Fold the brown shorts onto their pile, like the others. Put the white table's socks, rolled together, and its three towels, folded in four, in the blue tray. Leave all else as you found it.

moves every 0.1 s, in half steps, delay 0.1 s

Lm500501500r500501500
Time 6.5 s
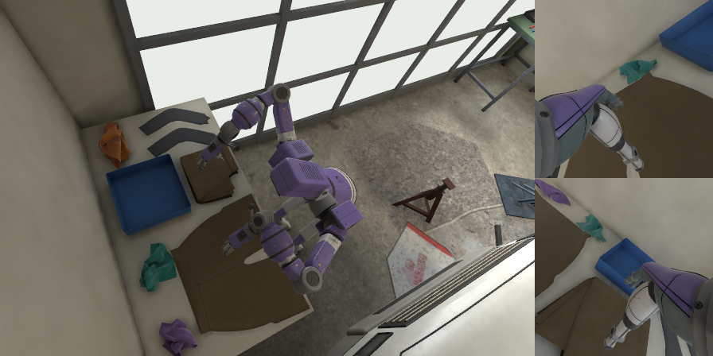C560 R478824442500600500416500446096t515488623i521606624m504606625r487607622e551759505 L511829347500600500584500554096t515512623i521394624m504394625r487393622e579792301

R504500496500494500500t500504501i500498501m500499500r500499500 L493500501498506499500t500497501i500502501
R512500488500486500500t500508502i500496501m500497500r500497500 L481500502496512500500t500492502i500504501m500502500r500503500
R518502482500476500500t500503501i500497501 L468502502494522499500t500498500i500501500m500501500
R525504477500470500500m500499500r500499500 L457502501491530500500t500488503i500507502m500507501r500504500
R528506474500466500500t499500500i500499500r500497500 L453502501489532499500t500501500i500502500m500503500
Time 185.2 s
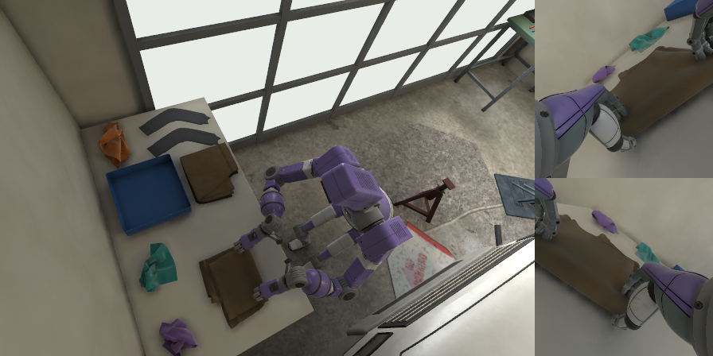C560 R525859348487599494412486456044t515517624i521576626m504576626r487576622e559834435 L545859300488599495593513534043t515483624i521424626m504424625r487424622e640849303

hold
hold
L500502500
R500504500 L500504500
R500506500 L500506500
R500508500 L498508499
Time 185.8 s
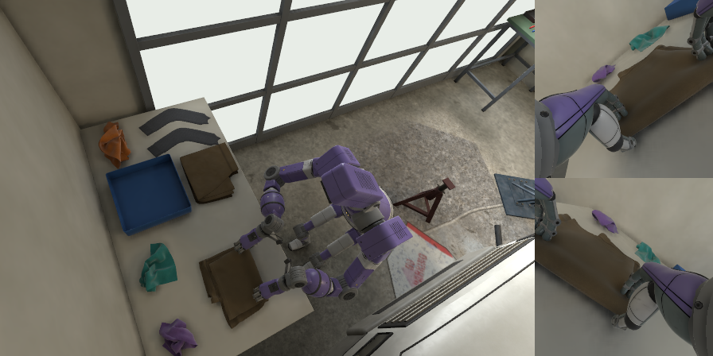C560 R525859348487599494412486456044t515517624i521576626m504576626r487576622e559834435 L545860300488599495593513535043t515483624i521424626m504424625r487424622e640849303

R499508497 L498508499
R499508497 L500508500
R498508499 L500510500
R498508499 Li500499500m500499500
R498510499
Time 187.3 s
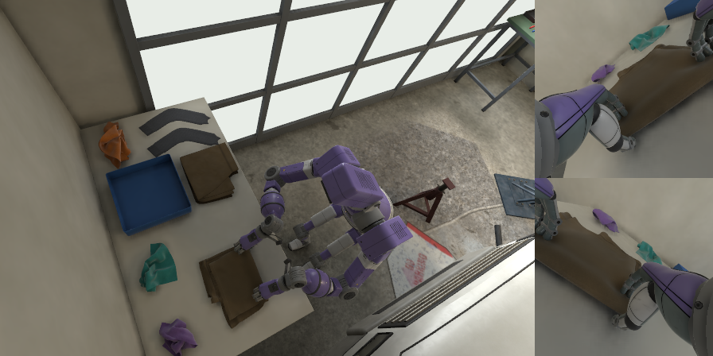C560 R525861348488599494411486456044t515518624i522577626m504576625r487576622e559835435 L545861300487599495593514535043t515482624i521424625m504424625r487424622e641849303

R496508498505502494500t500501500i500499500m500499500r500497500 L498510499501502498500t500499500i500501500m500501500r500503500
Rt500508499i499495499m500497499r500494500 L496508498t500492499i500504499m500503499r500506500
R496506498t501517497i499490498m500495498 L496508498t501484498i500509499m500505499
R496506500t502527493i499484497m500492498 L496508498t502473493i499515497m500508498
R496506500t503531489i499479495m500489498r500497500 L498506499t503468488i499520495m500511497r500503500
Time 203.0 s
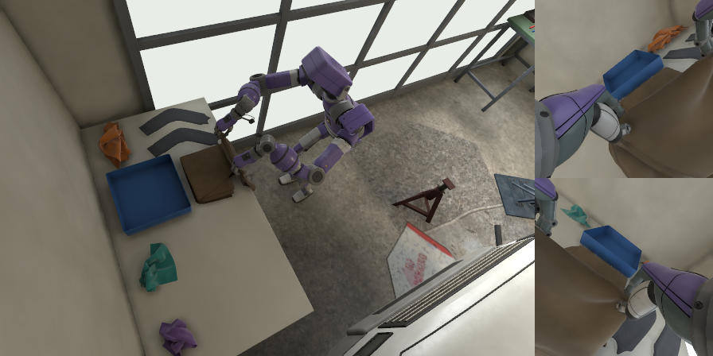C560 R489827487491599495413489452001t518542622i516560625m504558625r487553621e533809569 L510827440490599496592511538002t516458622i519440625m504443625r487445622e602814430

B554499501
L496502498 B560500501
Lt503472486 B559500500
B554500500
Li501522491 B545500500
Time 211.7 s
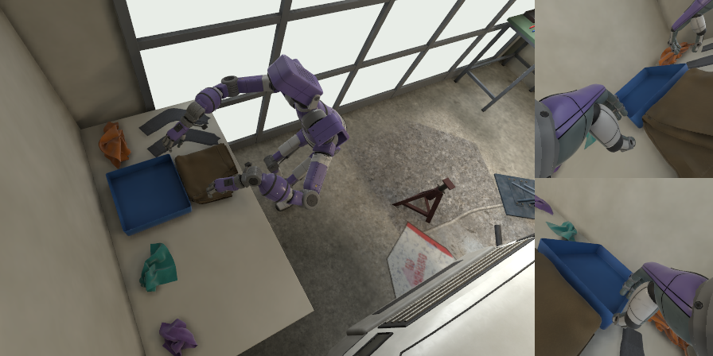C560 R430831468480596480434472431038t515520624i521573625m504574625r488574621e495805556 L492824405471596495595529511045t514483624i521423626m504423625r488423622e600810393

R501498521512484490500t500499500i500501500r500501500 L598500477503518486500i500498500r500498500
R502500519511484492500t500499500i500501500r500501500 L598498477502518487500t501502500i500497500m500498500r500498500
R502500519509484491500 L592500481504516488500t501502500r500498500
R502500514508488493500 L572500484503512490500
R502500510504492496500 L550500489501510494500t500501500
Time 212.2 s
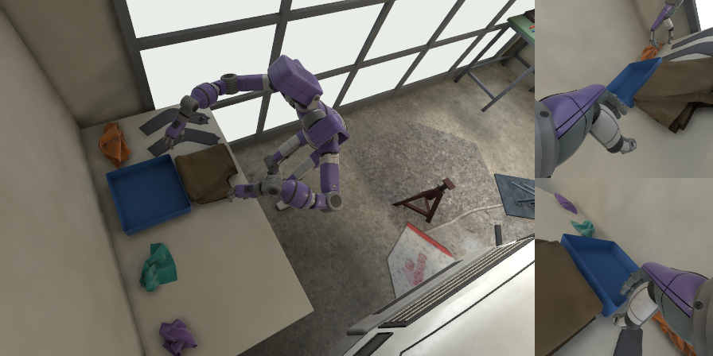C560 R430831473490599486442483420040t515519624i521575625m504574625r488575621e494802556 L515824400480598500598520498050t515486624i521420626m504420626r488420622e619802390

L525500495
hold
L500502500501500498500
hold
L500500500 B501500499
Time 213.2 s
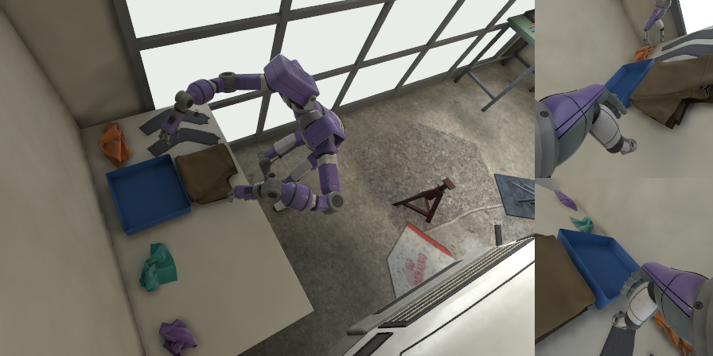C560 R419830481491599488440485422040t515519624i521575625m504574625r488575621e485801558 L505824399483598502598517487051t515486624i521420626m504420626r488419622e602799382

B557501453
B551501457
B541501465
B527501477
hold
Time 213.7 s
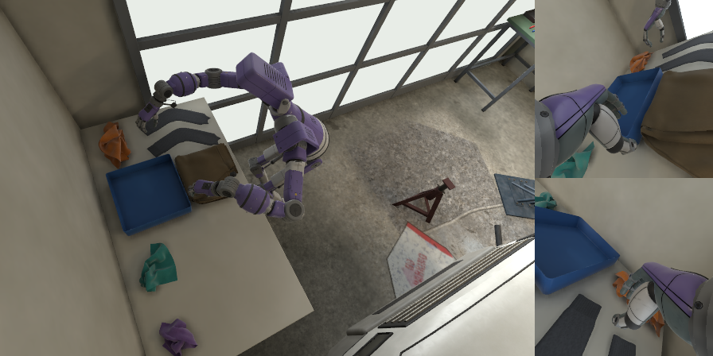C560 R393831496490599490429486431040t515519624i521575625m504574625r488575621e472801563 L466825404484599504595517474051t515486624i521420626m504420626r488419622e567799374

hold
hold
hold
hold
hold
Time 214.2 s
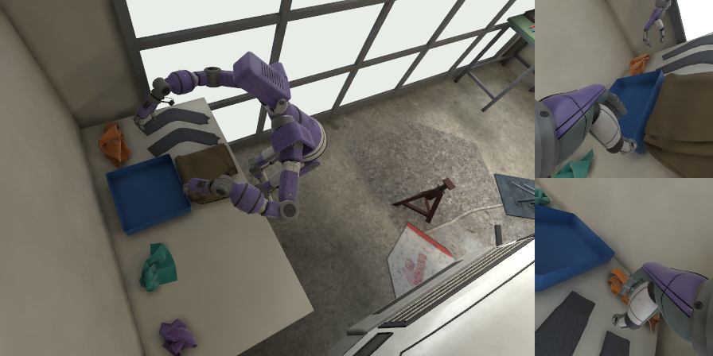C560 R391831498490599490428486432040t515519624i521575625m504574625r488575621e471801564 L463824405484599504595517472051t515486624i521420626m504420626r488419622e562799374

hold
R501502503
R493512510504498497500
R485526522504496496500
R480538532508494493500
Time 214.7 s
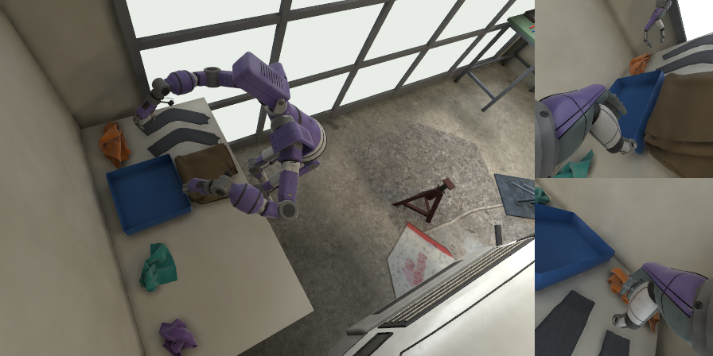C560 R390832500491599492429488431040t515519624i521575625m504574625r488575621e470801563 L463824405484599504595517472051t515486624i521420626m504420626r488419622e562799374

R479546539509492491500
R477548542509492491500
R476550544509492491500
R478550545507494495500
R481548544
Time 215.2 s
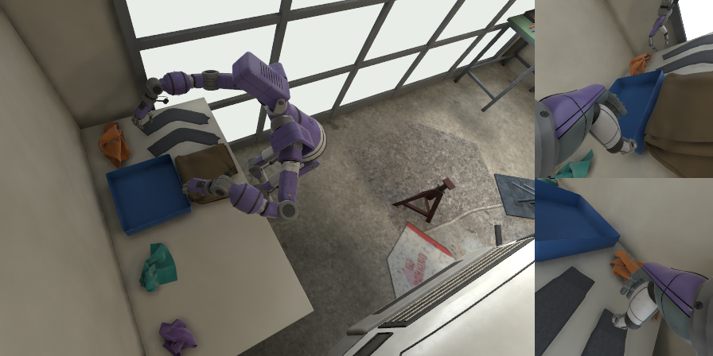C560 R385845511499600498433498426040t515519624i521575625m504574625r488575621e468800555 L463824405484599504595517472051t515486624i521420626m504420626r488419622e562799374

R484538537
R490526524
R495512511
hold
hold
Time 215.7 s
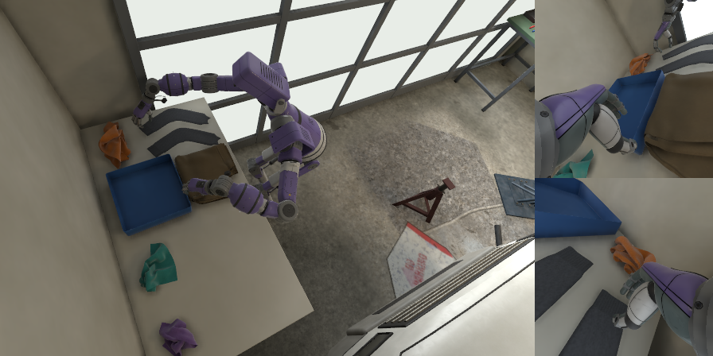C560 R382852518499600499434499425040t515519624i521575625m504574625r488575621e468800552 L463824405484599504595517472051t515486624i521420626m504420626r488419622e562799374

hold
R505514503
R508530506i500499500r500499500
R511540510500502500500
R510536507
R507524504
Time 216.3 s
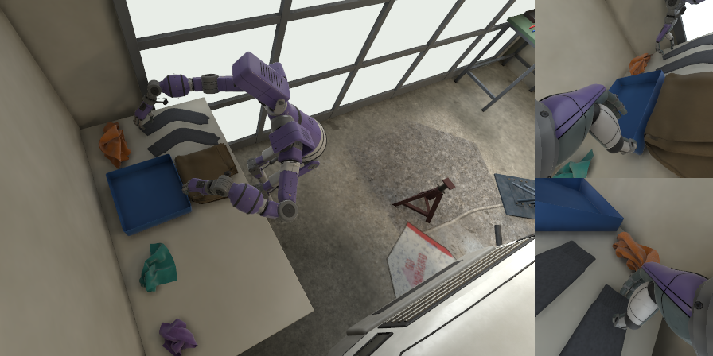C560 R384858519499600499433499426040t515519624i521574625m504574625r488575621e470805555 L463824405484599505595517472051t515486624i521420626m504420626r488419622e562799374

hold
R500502500
hold
hold
R500502500
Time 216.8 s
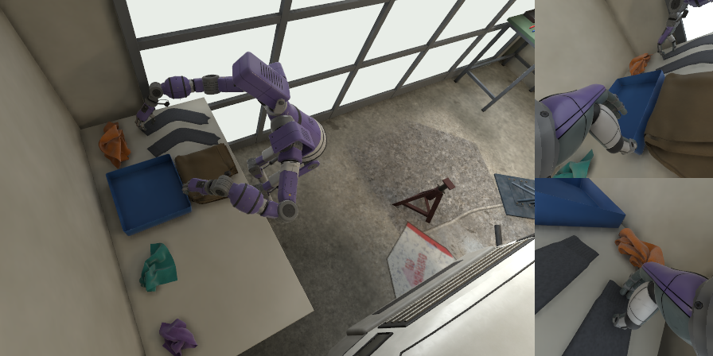C560 R384860519499600499433499426040t515519624i521574625m504574625r488574621e470805555 L463824405484599504595517472051t515486624i521420626m504420626r488419622e562799374

R500504500
R500506500501498498500
R500506500
R501504498500500500500
R500506500
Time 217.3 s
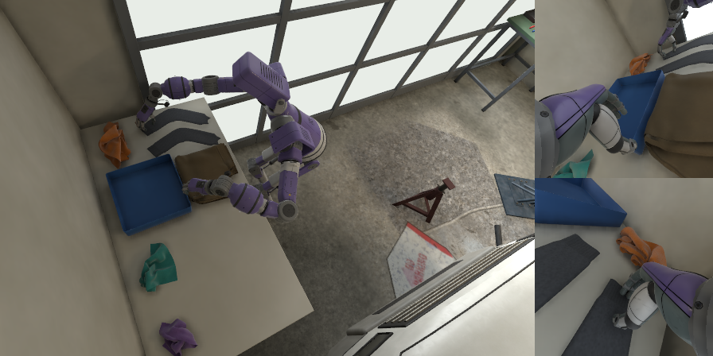C560 R384861519500600500434500425040t515519624i521574625m504574625r488574621e470805553 L463824405484599504595517472051t515486624i521420626m504420626r488419622e562799374

R500506500
R500506500t500502500i500498500m500498500r500498500
R502508501t500510498i500495499m500497499r500494500
Rt501522495i500488497m501494498
R503508504t503532489i499482495m501490497r500496500
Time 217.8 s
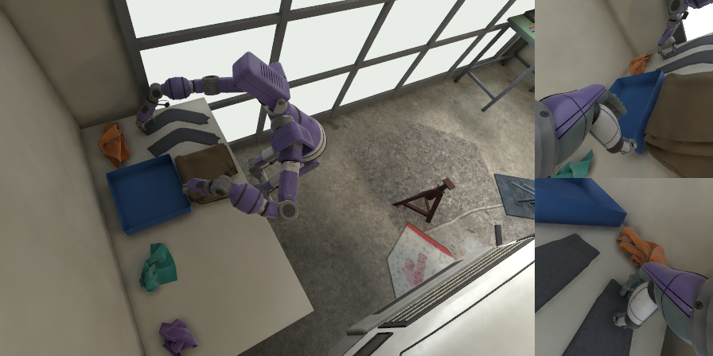C560 R384862519499600499433499425031t515525623i521570625m504572625r488570621e470805554 L463824405484599504595517472051t515486624i521420626m504420626r488419622e562799374

R503506504t503528489i499483495m500490497r500497500
R503504504t502517493i500488497m500492499r500495500
R503504504t502512496i500489497m500494500r500495500
R503504504t501511496r500495500
R504506504t501510497i499489497m500496500r500495500
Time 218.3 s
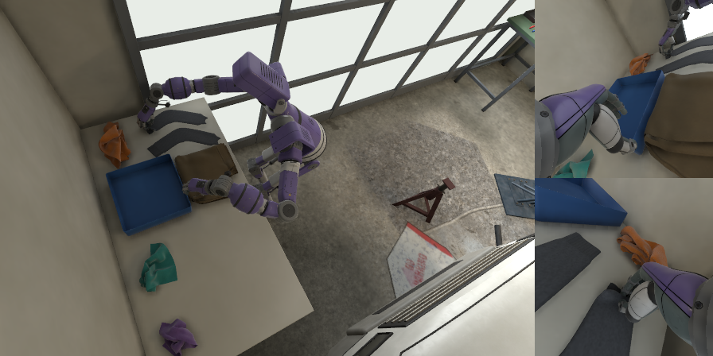C560 R385862520499600499433499425000t517546618i521560623m504560623r488563621e470806555 L463824405484599504595517472051t515486624i521420626m504420626r488419622e562799374

Rt500507498i499490498r500495500
R504508504t501509497i500488497m500495499
R504508506m500495499r500497500
R504508506t501512495i500487495m500494498r500497500
R504508504t501515493i499485494m500493498
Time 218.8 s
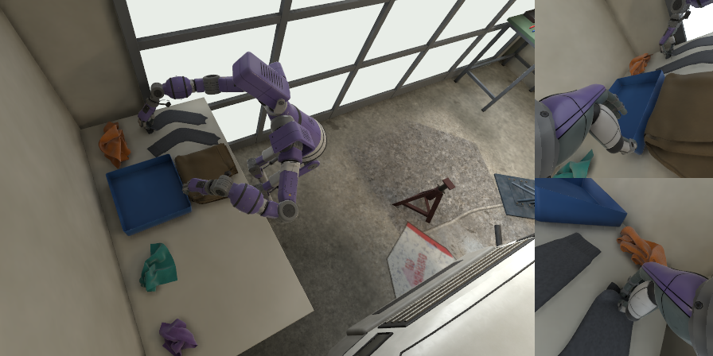C560 R385862520499600499433499426000t517545620i522559624m504559624r488557622e471807557 L463824405484599505595517472051t515486624i521420626m504420626r488419622e562799374

R504508504t502518491i498483493
R504508504t502520490i498481493m501492497r500499500
R504508506t502521489i499480492m501492496
R504508506t503522488m501491496r500499500
R504508506i500479491r500498500
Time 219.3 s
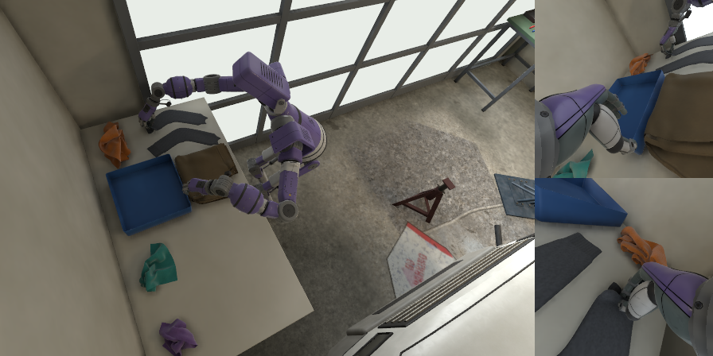C560 R386862521499600499433499425000t516545620i520559625m504558624r488555622e471808558 L463824405484599505595517472051t515486624i521420626m504420626r488419622e562799374

hold
Rt503523488
Rm500491496
hold
Ri501478491
Rm500490496
hold
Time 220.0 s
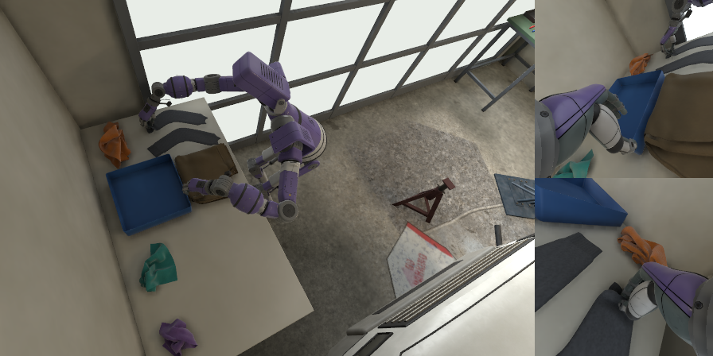C560 R386862521499600499433499425000t515546620i517560625m504557624r488553622e471808559 L463824405484599504595517472051t515486624i521420626m504420626r488419622e562799374

Rt504524487r500499500
Ri504477491
R503502504
R507486508
R513468511500498500500t505525487m501490496r500499500
R516450512499498502500
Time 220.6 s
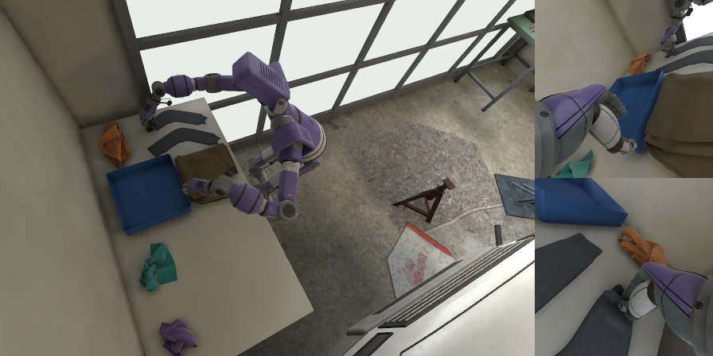C560 R387859523499600499434499425000t514545621i516559625m503556625r488552622e472808563 L463824405484599505595517472051t515486624i521420626m504420626r488419622e562799374

R521440512497498501500i504477490
R521438512497498501500t505526486r500499500
R520438514497496501500i502476490m502490495
R521440512497496501500
R522438509496494503500r500499500
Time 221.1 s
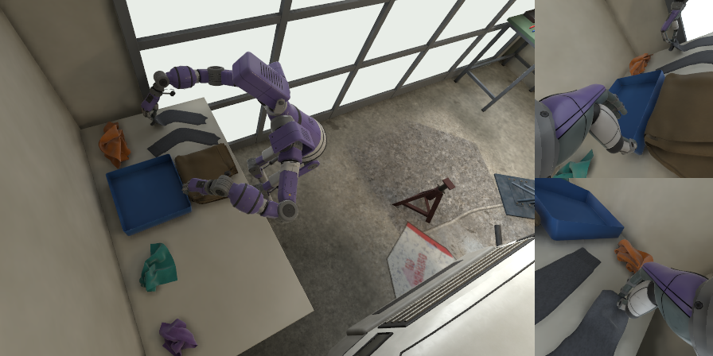C560 R392845525498600498436497424000t519546621i524559626m504551623r488551622e475806572 L463824405484599505595517472051t515486624i521420626m504420626r488419622e562799374

R527438504497492501500m500494497
R530444497497492501500
R532444489497492501500t501525486e506480523
R536450482497490501500
R539452475498490499500t501525486i494478490
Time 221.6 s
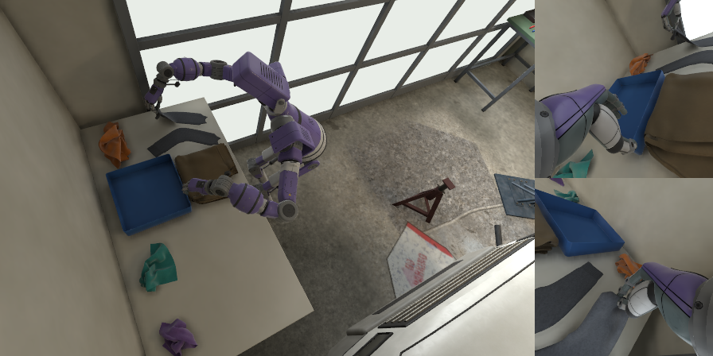C560 R401828524496600495442493419000t518547621i526557626m504551623r488550622e477801581 L463824405484599504595517472051t515486624i521420626m504420626r488419622e562798374

R538462468498490499500
R538472459498488499500t502525486i495477490r500499500
R535492452500486500500i497476489m501493497
R529508445501486498500
R522522442501488498500t502525486i498475489
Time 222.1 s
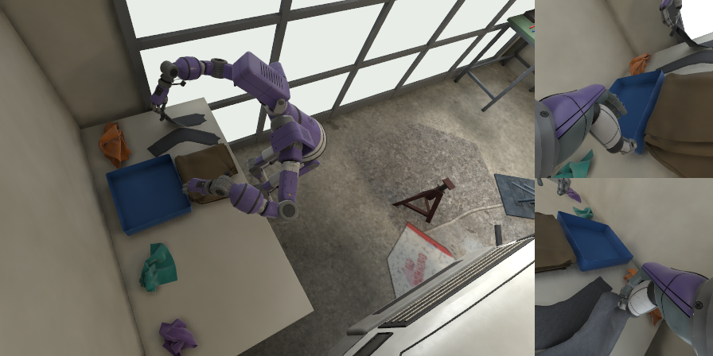C560 R409823515496600494450493414000t517547621i521558626m504551623r488549622e477800581 L463824405484599504595517472051t515486624i521420626m504420626r488419622e562798374

R518530442501488498500
R513536446504488497500
R509540451504488497500t502526485
R503546453503490499500
R498550459503496499500
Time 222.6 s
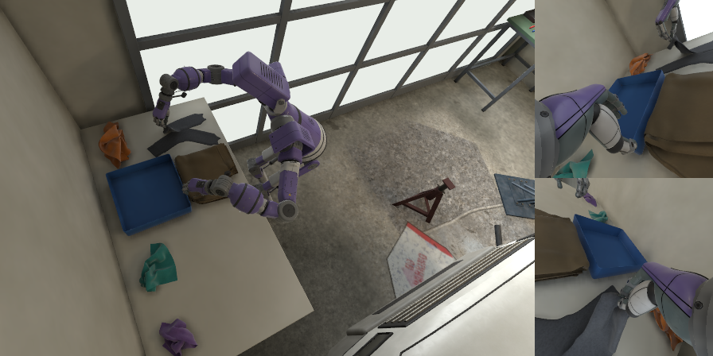C560 R413831501499600496459496409000t517547621i521558627m504551624r488549622e475804573 L463824405484599504595517472051t515486624i521420626m504420626r488419622e562798374

R494554462503498499500e493514470
R493554465503498499500
R489558468503498499500
R486558471503498499500
R484560474
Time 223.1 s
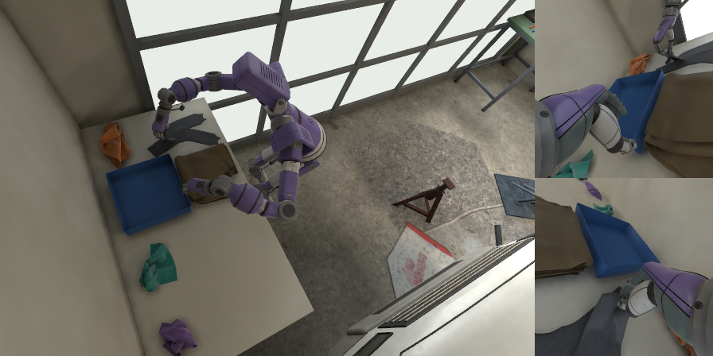C560 R411846491500600499461499408000t517547621i521558627m504551624r488549622e473808564 L463824405484599504595517472051t515486624i521420626m504420626r488419622e562799374

R482560478502498501500
R484554483502498501500
R488540488
R492524494502500501500
R496510498
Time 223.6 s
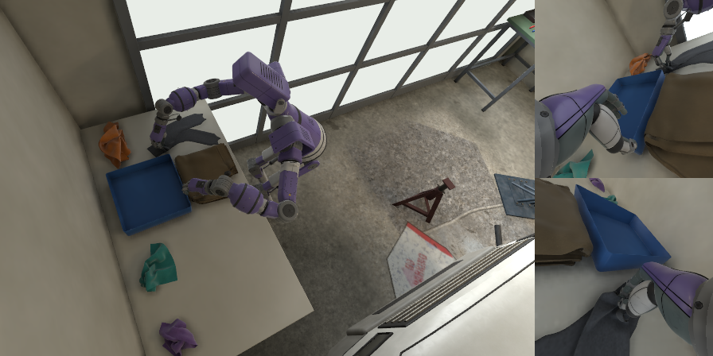C560 R407859487500600500463501407000t517547621i521558627m504551624r488549622e472812554 L463824405484599504595517472051t515486624i521420626m504420626r488419622e562799374

hold
hold
hold
R496498496500502500500
R490496488500504500500
R485494481498506499500
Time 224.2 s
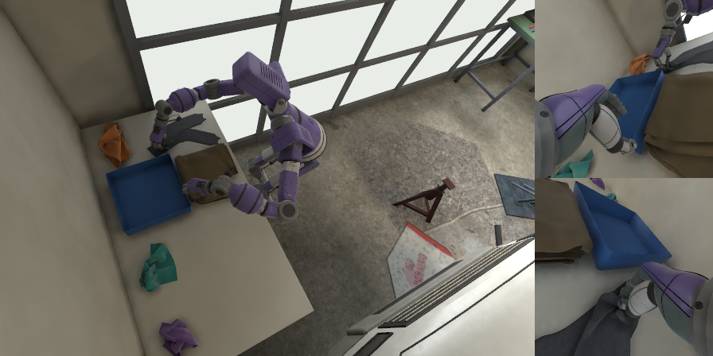C560 R407859486500600501462501408000t517547621i521558627m504551624r488549622e472812553 L463824405484599504595517472051t515486624i521420626m504420626r488419622e562799374

R484496479498508499500t502525486
R486496482500510500500t501518491i499480492m500496498r500502500
R492500489500508500500t499502499i499491496m500501500r500506500
R496502496499506502500t497488503i498501499m500508502r500508500
R497504496499504502500t496489503i497499499m500506502
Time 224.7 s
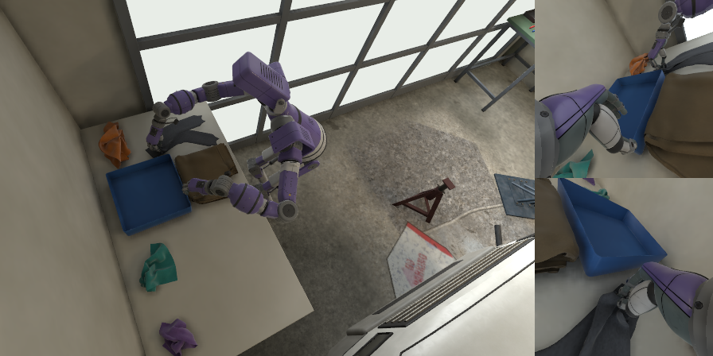C560 R404858482501600500456501410000t518547622i524558627m504552624r488551621e471811548 L463824405484599504595517472051t515486624i521420626m504420626r488419622e562799374

R497504496499504502500t497483503i499504499m500511502r500509500
R496504496497504501500t499494501i500502500m500503500r500504500
R492504494494506504500t500493500i500507500m500506500r500507500
R489502490491508505500t500499500i500502500m500501500r500502500
R485502486490508506500t500494500i500506500m500506500r500506500
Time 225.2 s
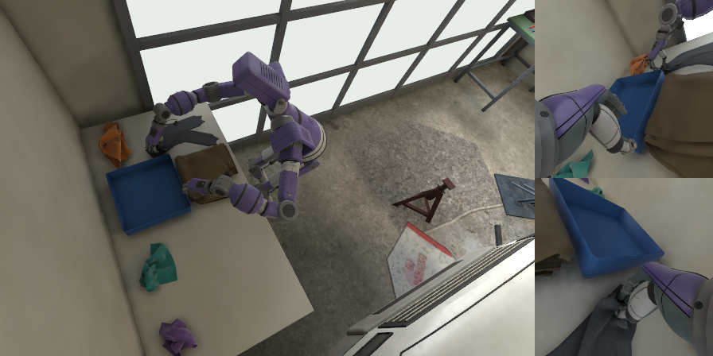C560 R402859480499600497451497413018t515530625i521563625m504563626r488563621e472812548 L463824405484599504595517472051t515486624i521420626m504420626r488419622e562799374

R481500484490508506500t500498500i500501500m500501500r500502500
R481498484490508506500t500494500i500505500m500505500r500506500
R480496486488508507500t501498500i500501500m500501500r500501500
R485496490490506506500t501495499i500504500m500504500r500503500
R490496493493504505500
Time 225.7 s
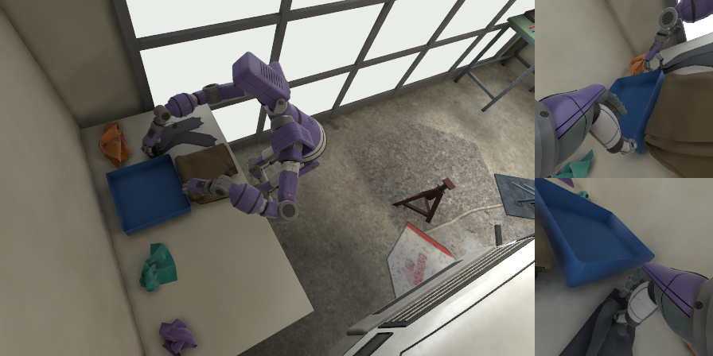C560 R397859476493599488446486417028t515525625i521567625m504568626r488568621e472814546 L463824405484599504595517472051t515486624i521420626m504420626r488419622e562799374

R494496495
Rt500501500
hold
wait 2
R499496502r500501500
R499478502
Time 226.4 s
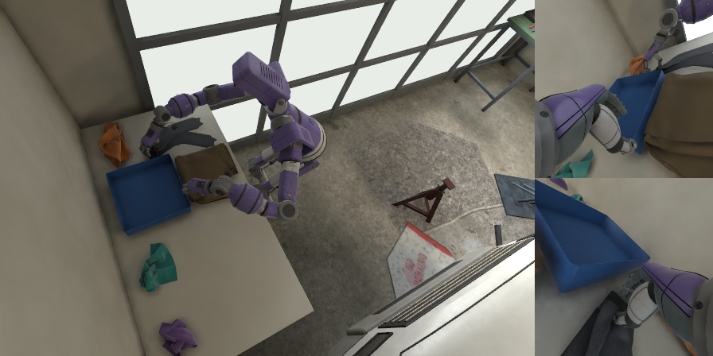C560 R396858475491599486445483418032t516523624i521570625m504570626r488570621e472814546 L463824405484599504595517472051t515486624i521420626m504420626r488419622e562799374

R500454504500502500500t499499501i500502500m500502500r500502500
R500434509500506500500e491472527
R503428517500512500500t500499500
R514440536504518497500
R526460555507524495500
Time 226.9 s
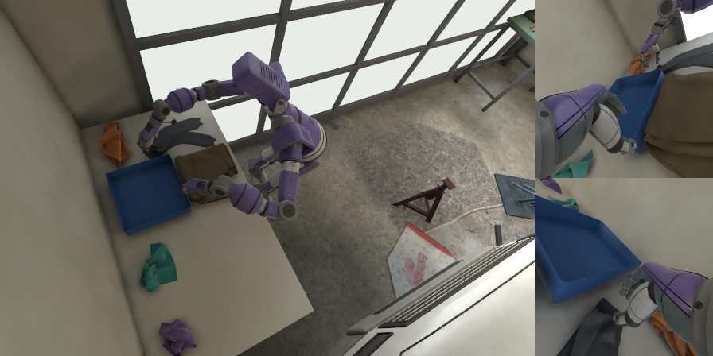C560 R396846477490599486442483421035t515522625i521572625m504572626r488572622e471809551 L463824405484599505595517472051t515486624i521420626m504420626r488419622e562799374

R537478570508526493500
R541488571506522492500
R533494559504516493500
R524498541503510495500
R511500519
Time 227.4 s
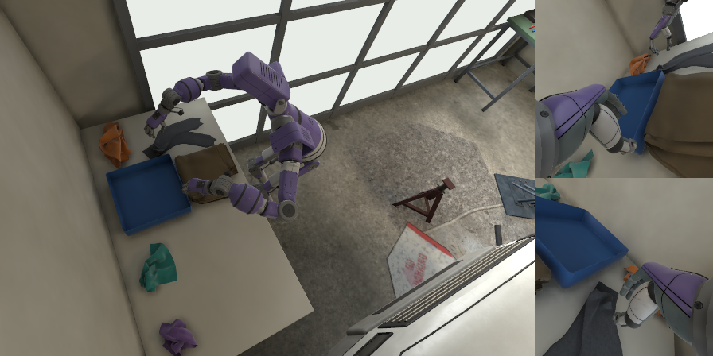C560 R405840495493600493426490434035t515522624i521572625m504572626r488572622e475809570 L463824405484599505595517472051t515486624i521420626m504420626r488419622e562799374

hold
hold
hold
B499500500
B492498499
B480494497
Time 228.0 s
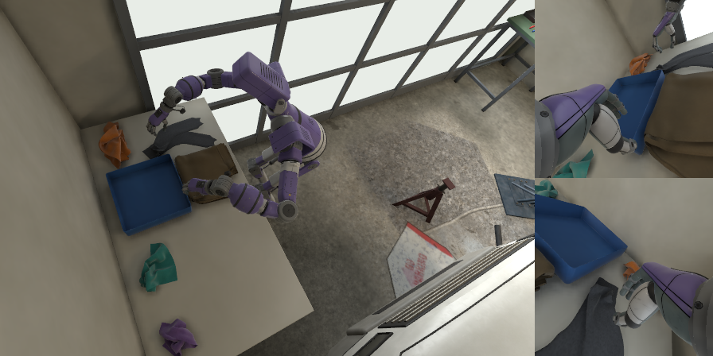C560 R406840496494600494425491434035t515522624i521572625m504572626r488572622e476809571 L463824405484599505595517472051t515486624i521420626m504420626r488419622e563799374

B465489495
B453485493
B445483492
B442482491
B441482491
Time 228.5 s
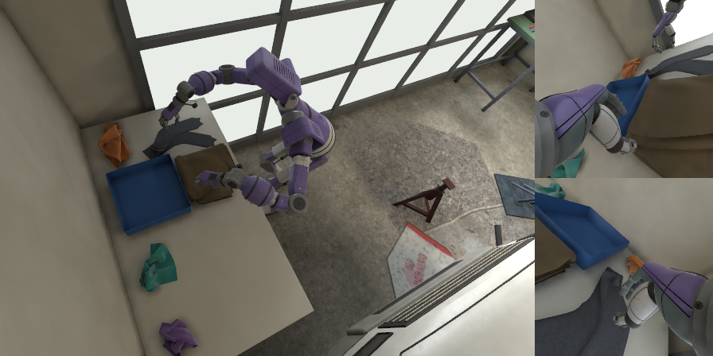C560 R422840509494600494424491436035t515522624i521572625m504572626r488572622e493809582 L478824417484599505594517470051t515486624i521420626m504420626r488419622e576799384

B446484491
B455486493
B466490495
B480494497
hold
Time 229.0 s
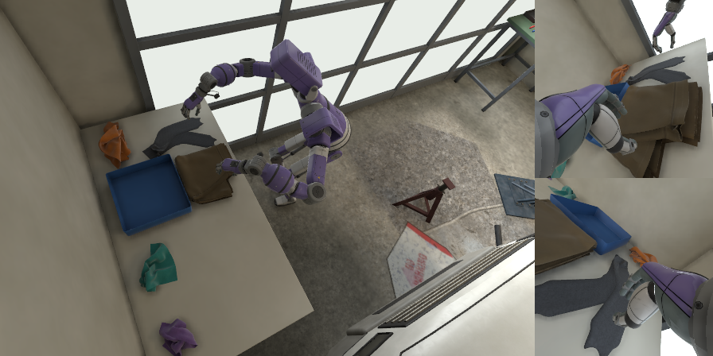C560 R447839528493600494422491438035t515522624i521572625m504572626r488572622e519809598 L499824434484599505593517468051t515486624i521420626m504420626r488419622e597799398

hold
hold
hold
hold
hold
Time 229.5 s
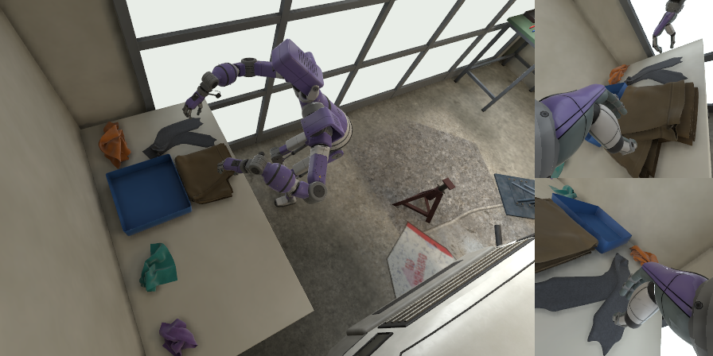C560 R448840529493600494422491438035t515522624i521572625m504572626r488572622e520809599 L500824435484599505593517468051t515486624i521420626m504420626r488419622e598799399

hold
R499510506501508498500i500499500m500499500
R500522513502516496500r500498500
R501534516503524495500t500505499i500497499m500498499
R500540518504530496500t500502500i500498500m500497500
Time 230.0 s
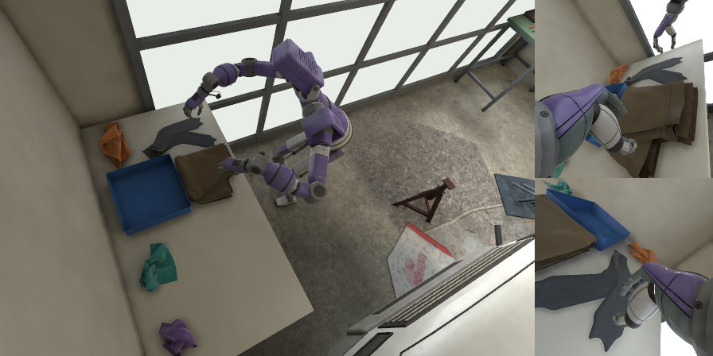C560 R448842530494600495419493442034t515522624i521571625m504571626r488572622e521809600 L500824435484599505593517468051t515486624i521420626m504420626r488419622e598799399

R501546516504532496500t500505499i500497499m500498499r500499500
R501550512503530495500t501513497i500493499m500496499r500499500
R501554507503520495500t500501500i500499500m500499500
R499552506t500505499i500497500m500498500
R500540504t499493502i500504501m500502501
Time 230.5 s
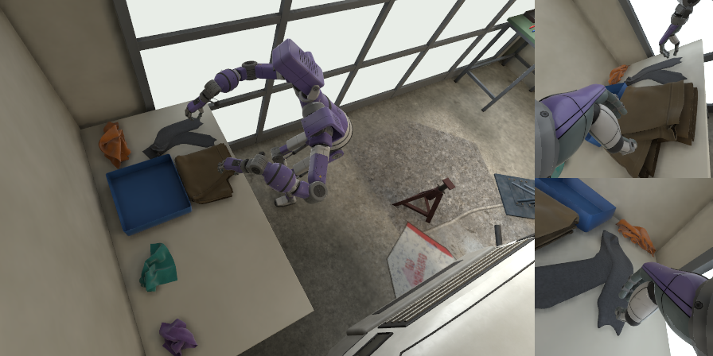C560 R448855534499600499407499464021t516531623i521566625m504568625r488570621e523815598 L500824435484599505593517468051t515486624i521420626m504420626r488419622e598799399

R501528503
R500512500
hold
Rt500499500
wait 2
R500502500
R500506500
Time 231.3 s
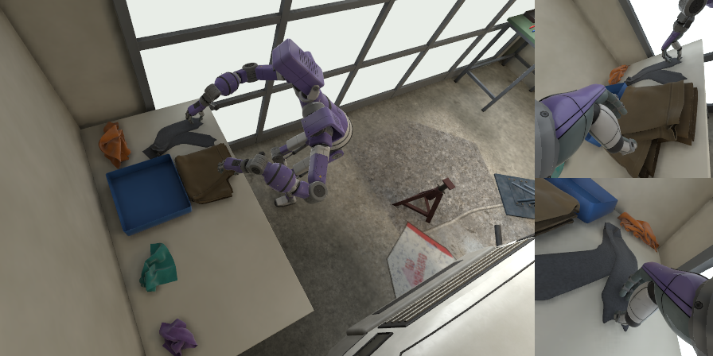C560 R448860534499600499407498464029t515525624i521569625m504569626r488570621e524817598 L500824435484599505593517468051t515486624i521420626m504420626r488419622e598799399

R500508500
R501506498
R500506500
R500506500
R500506500
